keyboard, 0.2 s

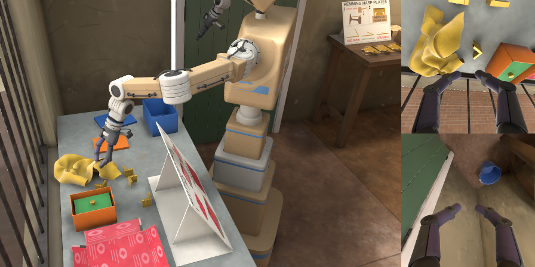R 31 777 1962, -45 88 16, -36 -2 -93, 26, tips 0 -22 146, 0 21 147. L -330 896 1026, -37 89 -25, 55 -1 -84, 26, tips 0 22 146, 0 -21 146. Base. Camera 1018, 3 59 81, 100 -5 0

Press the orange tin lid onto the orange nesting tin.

R> x1 L> a3 f7 w47 x1
